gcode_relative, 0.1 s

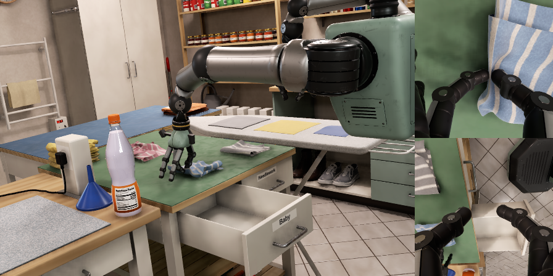R 479 -237 1085, 1 10 -99, -100 1 -1, 30, tips 0 -24 145, 23 103 129, 0 23 147, -23 102 129. L 711 108 887, 10 1 -99, 5 -100 0, 1, tips 0 18 144, 23 -82 144, 0 0 145, -23 -83 143. Base. Camera -382 1098 1347, 68 -70 -24, -73 -67 -10

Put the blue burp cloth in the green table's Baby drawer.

T1 G91 G1 X0.0 Y0.0 Z0.0 A0.0 B0.0 C0.0 S30.4
T2 G91 G1 X-4.1 Y6.2 Z0.0 A-0.1 B0.4 C2.8 S0.0
T2 M100 (middle) 0.0 1.0 -0.7
